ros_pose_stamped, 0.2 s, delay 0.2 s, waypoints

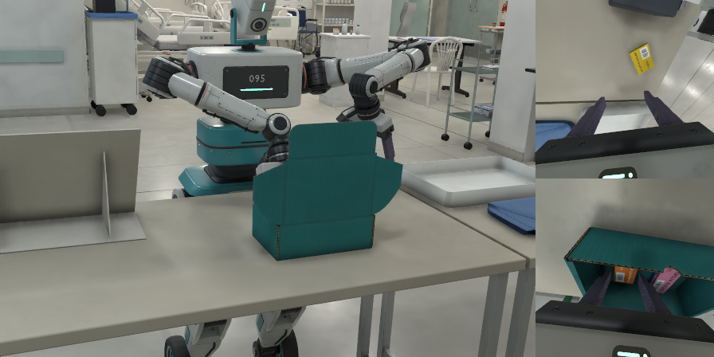R 588 -61 40, 53 0 -85, 0 100 0, 64. L 348 305 122, -23 40 -89, -95 -29 12, 89. Base. Camera 1892 -666 607, -89 36 -29, 37 93 3
right_pose: {position: {x: 0.5877, y: -0.0612, z: 0.0404}, orientation: {x: 0.000, y: 0.961, z: 0.000, w: 0.276}}
right_gripper: {position: 0.0639}
left_pose: {position: {x: 0.3475, y: 0.3053, z: 0.1216}, orientation: {x: -0.771, y: 0.591, z: 0.218, w: 0.091}}
left_gripper: {position: 0.0894}
base: {forward: 0.0000, left: 0.0000, turn_left: 0.000}

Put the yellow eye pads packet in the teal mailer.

right_pose: {position: {x: 0.5787, y: -0.0620, z: 0.1014}, orientation: {x: 0.001, y: 0.962, z: -0.001, w: 0.274}}
left_pose: {position: {x: 0.2799, y: 0.2607, z: 0.1008}, orientation: {x: -0.844, y: 0.461, z: 0.242, w: 0.130}}
base: {forward: -0.0001, left: 0.0000, turn_left: 0.000}
